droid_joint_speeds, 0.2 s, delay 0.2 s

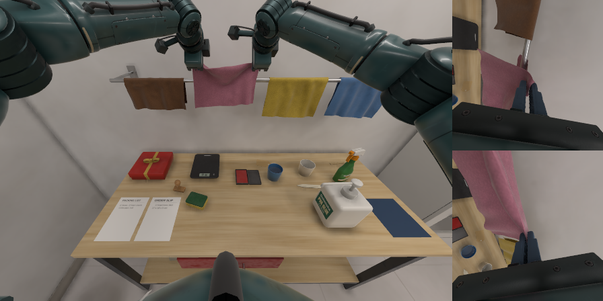R joints 110 16 -87 59 63 -67 -43, 722 -102 1337, 82 1 -57, 57 1 82, 3. L joints 121 12 -110 56 82 -56 -39, 725 93 1338, 82 0 -57, 57 -1 82, 8. Torso joints 487. Base. Head 0 38. Camera 116 0 1427, 79 0 -62, 0 -100 0

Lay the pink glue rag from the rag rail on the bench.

[0.06, 0.22, 0.04, 0.50, 0.05, -0.25, 0.21, 0.96, 0.23, 0.17, -0.11, 0.45, 0.15, -0.12, 0.19, 0.94, -0.003, 0.000, 0.000, 0.00, 0.00, 0.00]
